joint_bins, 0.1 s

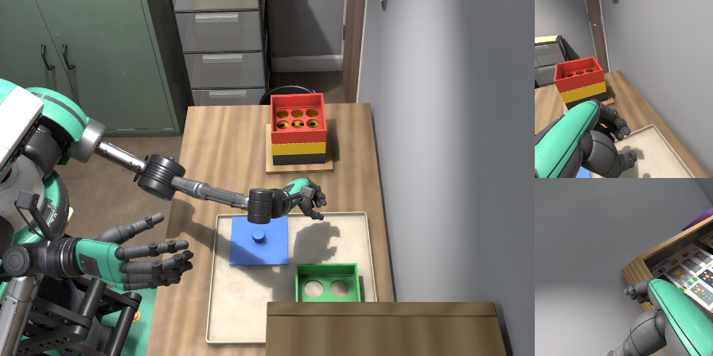R joints 82 61 -31 131 -148 68 -62, 518 -178 544, 77 63 -13, 62 -67 41, 96, tips 15 -12 123, 21 106 124, 4 106 125, -13 107 122, -28 104 102. L joints 65 -1 -27 64 -28 -102 114, 707 191 142, 55 7 -83, 6 -100 -4, 23, tips 15 -28 124, 21 -66 125, 4 -66 126, -13 -67 122, -28 -69 110. Torso joints 210. Base. Camera 788 -606 1240, -16 61 -77, 98 18 -5

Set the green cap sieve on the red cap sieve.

128 128 128 128 128 128 128 255 128 128 128 128 128 128 128 128 128 128 128 128 128 128 128 135 125 119 116 143 135 140 61 128 128 128 128 128 128 128 128 128 128 128 128 128 128 128 127 128 128 128
